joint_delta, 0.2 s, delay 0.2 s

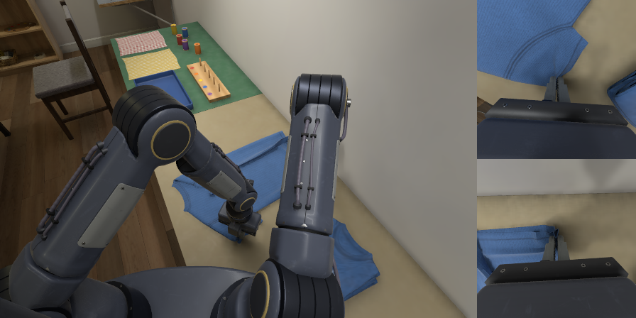R joints 4 62 -27 75 -5 32 51, 565 -383 796, 8 -16 -98, -89 -46 0, 5. L joints -54 72 -9 98 -11 26 35, 322 -124 802, 1 0 -100, -42 -91 -1, 3. Torso joints 566. Base. Camera -38 -123 1559, 66 0 -75, -3 -100 -2

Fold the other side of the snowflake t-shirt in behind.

R497500497494501512504495 L515478516528473492451497 B500500500
